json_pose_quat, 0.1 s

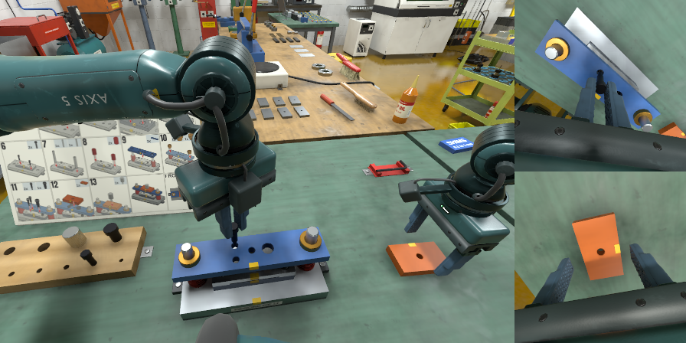R 305 -351 49, 0 0 -100, 100 -4 0, 76. L 328 -7 148, 1 1 -100, 49 -87 0, 13. Base. Head -8 40. Camera 114 -12 427, 76 -11 -64, -14 -99 0
{"right": {"position": [0.305, -0.351, 0.049], "rotation": [0.001, -0.720, -0.694, -0.002], "gripper": 0.076}, "left": {"position": [0.328, -0.007, 0.148], "rotation": [0.004, -0.967, -0.253, -0.007], "gripper": 0.013}, "base": [0.000, 0.000, 0.000], "head": [-0.140, 0.698]}

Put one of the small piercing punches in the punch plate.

{"right": {"position": [0.306, -0.351, 0.049]}, "left": {"position": [0.328, -0.007, 0.142], "gripper": 0.000}, "head": [-0.138, 0.699]}
